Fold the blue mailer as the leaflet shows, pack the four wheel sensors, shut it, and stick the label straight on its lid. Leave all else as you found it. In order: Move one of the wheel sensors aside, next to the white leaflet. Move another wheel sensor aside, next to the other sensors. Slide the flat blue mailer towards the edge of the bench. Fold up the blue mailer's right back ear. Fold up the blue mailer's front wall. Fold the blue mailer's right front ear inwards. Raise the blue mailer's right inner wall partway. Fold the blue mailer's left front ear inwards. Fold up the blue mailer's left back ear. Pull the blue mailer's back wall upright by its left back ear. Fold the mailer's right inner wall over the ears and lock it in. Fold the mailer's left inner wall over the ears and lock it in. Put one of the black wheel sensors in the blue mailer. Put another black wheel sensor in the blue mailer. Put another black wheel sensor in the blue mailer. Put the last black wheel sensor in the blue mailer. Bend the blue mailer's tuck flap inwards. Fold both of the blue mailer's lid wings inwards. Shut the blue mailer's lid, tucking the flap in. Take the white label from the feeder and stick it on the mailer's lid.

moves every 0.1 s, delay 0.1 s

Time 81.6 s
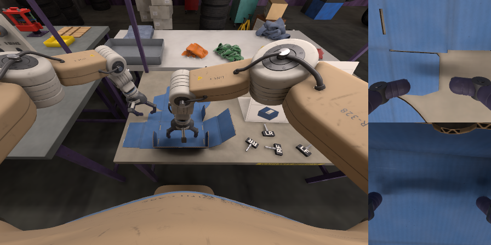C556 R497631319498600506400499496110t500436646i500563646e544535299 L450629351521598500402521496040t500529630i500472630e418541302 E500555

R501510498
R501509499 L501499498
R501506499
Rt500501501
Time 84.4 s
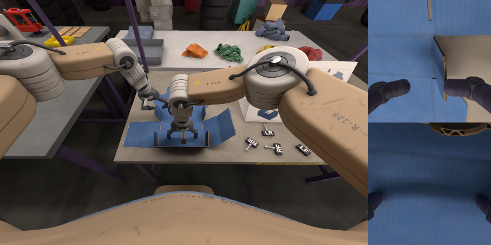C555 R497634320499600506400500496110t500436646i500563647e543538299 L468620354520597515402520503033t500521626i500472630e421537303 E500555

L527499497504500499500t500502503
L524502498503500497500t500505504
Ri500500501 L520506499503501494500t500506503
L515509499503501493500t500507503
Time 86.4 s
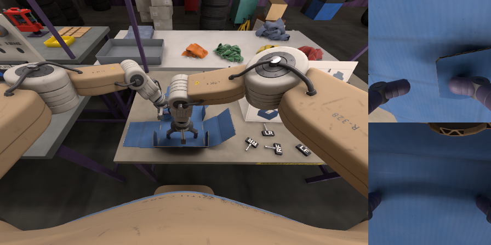C555 R497634319499600506400499496111t500435645i500563646e543538299 L484627353534591524406533508039t500528630i500472630e422547303 E500555

Ri500499501 L481491502496498507500
L487498503497499504500i500505500
L490500502497500502500t500498500i500505500
L491500502498500502500t500498500i500505500
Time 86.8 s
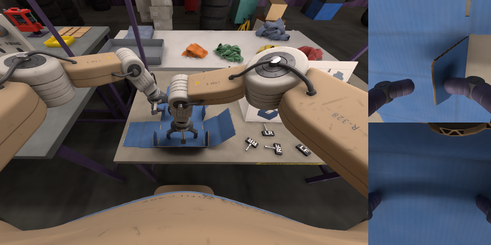C555 R497634319499600506400499496111t500435645i500563646e543538299 L477624354525595520403525505029t500523630i500477630e423541303 E500555

L490501503498500502500t500498500i500505500
L490501503498500502500t500497500i500505500
L489501503498499502500t500497500i500505500
L490500503498499502500t500496500i500505500
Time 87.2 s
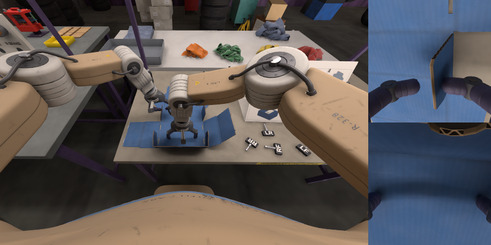C555 R497634319499600506400499496111t500435645i500563646e543538299 L472625356523596517403523504021t500520630i500483630e424541303 E500555

L490500503498500502500t500496500i500505500
L491500503498500501500t500496500i500505500
L495500501t500496500i500505500
Lt500496500i500505500
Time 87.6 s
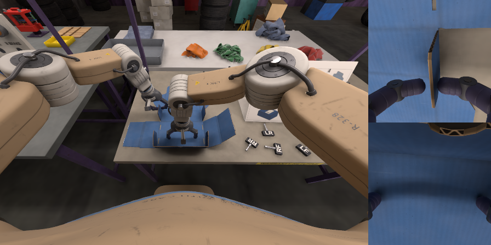C555 R497634319499600506400499496111t500435645i500563646e543538299 L468626357521597514402521502010t500516630i500489631e426541304 E500555

L500499499500500501500t500496500i500505500
Lt500496500i500505500
Lt500496500
Lt500499499i500502499
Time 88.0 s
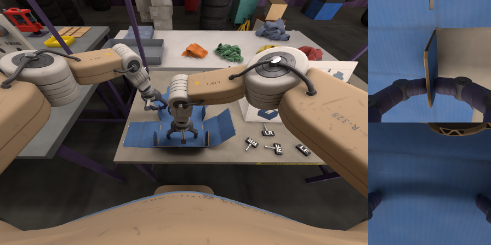C555 R497634319499600506400499496111t500435645i500563646e543538299 L467626357521597514402521502000t500511631i500494631e426541304 E500555

Lt500497497i500506496
L501498497t500495495i500510492
L501494490501500501500t500493495i500511492
L501489483502500502500t500492496i500511493e483490499
L501488478502500502500i500511494
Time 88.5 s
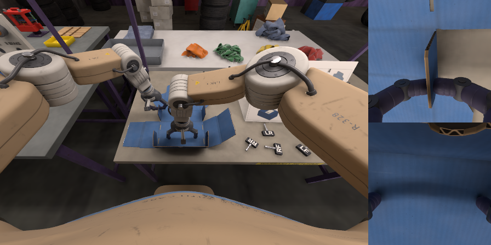C555 R497634319499600506400499496111t500435645i500563646e543538299 L467625356520597514402520502000t500511629i500495629e424540303 E500555

L501491476501500502500
L501494474501500502500
L501497474500499503500
L501500474500499503500
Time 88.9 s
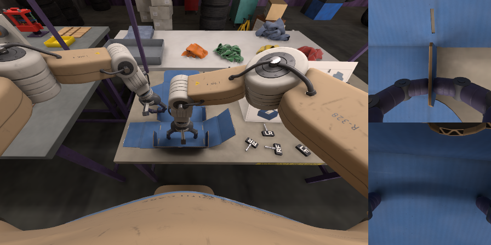C555 R497634319499600506400499496111t500435645i500563646e543538299 L467622348517597518401517503000t500510630i500495630e417538302 E500555

L502503474499500503500
L501507475499500504500
L501510476499499505500
L501513478499499506500
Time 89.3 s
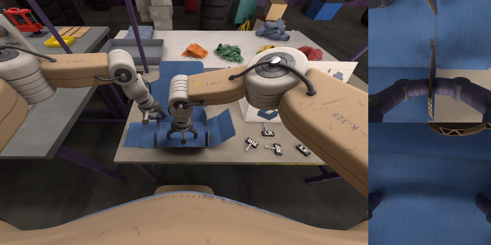C555 R497634319499600506400499496111t500435645i500563646e543538299 L467623338512598518401512502000t500510630i500495630e415538302 E500555

L501514481499499505500
L501510487
L500504494
L500500497500500501500
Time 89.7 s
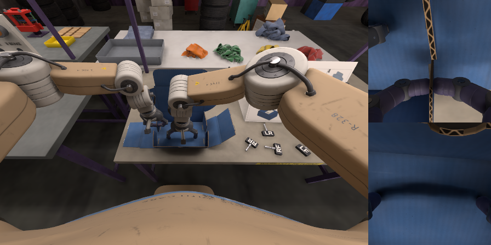C555 R497634319499600506400499496111t500435645i500563646e542538299 L467628332506598518400506501000t500510630i500495630e417541303 E500555

L500500498
hold
R502505499t500505501i500497501 Lt500492494i500513491
R502493499t500511502i500488502 Lt500491494i500514490
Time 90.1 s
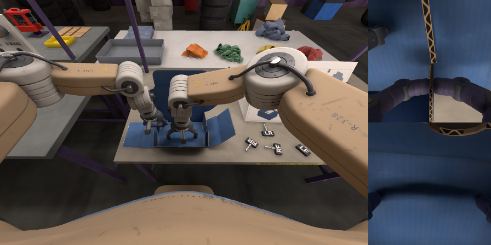C555 R497634319499600506400499496111t500435645i500563646e542538299 L467628331506598518400506501000t500510630i500495630e417541303 E500555

R502480499t500518502i500477502 Lt500490494i500515490
R504475501501500501500t500520501i500471501
R508479502502501501500t500516500i500476499
R508486503502501501500t500496499i500502498
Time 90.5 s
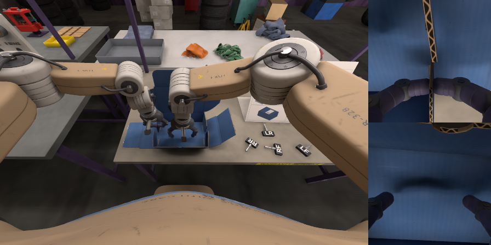C556 R498628319498600507400499496073t500453647i500543648e545534299 L467628331506598518400505501000t500510630i500495630e417541302 E500555

R504493501t500496499i500498483
Rt500501494
Rt500510490i500494487
Rt500512487i500492495 L500499499
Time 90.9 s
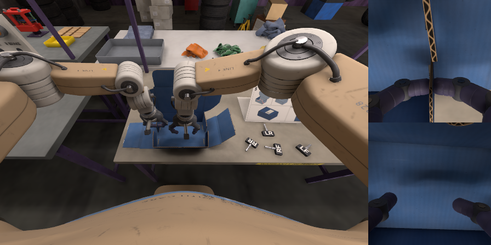C556 R499625320497600509400498497060t500455645i500532636e548532300 L467628331505598518400505501000t500510630i500495630e417541302 E500555

R501499499t500511489i500491499
Rt500508493i500494499 L501499499
Rt500505497i500496500
Rt500504499
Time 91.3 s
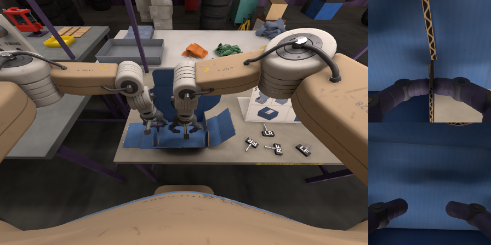C556 R499625321497600509400498497037t500470631i500524631e548532300 L467628331505598518400505501000t500510630i500495630e417541302 E500555

Rt500504500
R501498499t500504500
R505494500501500501500t500504500 L500501497
R509490501503501501500 L500502496
